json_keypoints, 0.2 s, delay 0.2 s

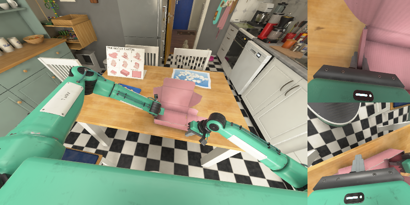R 425 -171 71, 7 41 -91, 16 89 42, 0. L 610 30 27, 50 -7 -86, -14 -99 0, 9. Base. Head 6 49. Camera 131 7 685, 66 7 -75, 11 -99 0
{"right": {"points": [417.1, -221.0, 179.5, 423.8, -180.4, 66.4, 427.1, -162.5, 74.7]}, "left": {"points": [549.9, 38.4, 130.3, 607.7, 15.5, 26.6, 611.8, 44.1, 26.7]}, "base": [0.0, 0.0, 0.000], "head": [0.108, 0.848]}

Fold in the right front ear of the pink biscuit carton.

{"right": {"points": [461.7, -211.0, 171.9, 467.3, -170.0, 58.8, 470.3, -152.1, 67.2]}, "left": {"points": [549.4, 38.2, 126.6, 608.7, 17.3, 23.5, 612.3, 43.4, 23.7]}, "base": [0.0, -0.1, 0.000], "head": [0.106, 0.847]}
